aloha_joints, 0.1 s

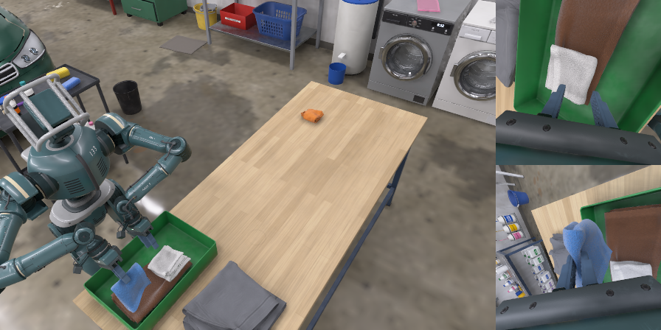R joints 84 50 -79 117 -122 83 -24, 518 -188 241, 58 1 -82, -82 -1 -58, 11. L joints 92 13 -111 117 55 -79 26, 403 1 110, 47 -1 -88, -88 -8 -47, 45. Torso joints 414. Base. Camera 1252 -417 1350, -45 57 -69, 81 58 -4
[1.608, 0.233, -1.932, 2.041, 0.954, -1.385, 0.459, 0.41, 1.466, 0.880, -1.373, 2.051, -2.136, 1.443, -0.425, 0.10, 0.414, 0.000, 0.000, 0.000]

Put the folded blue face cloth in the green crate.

[1.613, 0.235, -1.925, 2.041, 0.970, -1.387, 0.454, 0.41, 1.466, 0.879, -1.372, 2.051, -2.137, 1.444, -0.421, 0.05, 0.414, 0.000, 0.000, 0.000]
